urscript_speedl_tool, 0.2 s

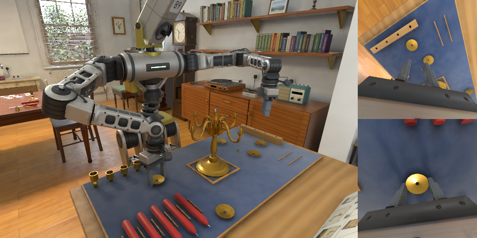R -86 471 637, 0 100 0, -67 0 -74, 53. L 395 303 894, 0 100 0, -9 0 -100, 33. Base. Camera 1316, 0 35 94, 100 1 0

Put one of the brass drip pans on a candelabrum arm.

speedl(in_tool([0.000, 0.000, -0.085, 0.00, 0.00, 0.00]), a=5) # right
rq_move(156) # right
speedl(in_tool([0.000, 0.000, 0.000, 0.00, 0.00, 0.00]), a=5) # left
rq_move(179) # left
set_base([0.000, 0.000, 0.00])
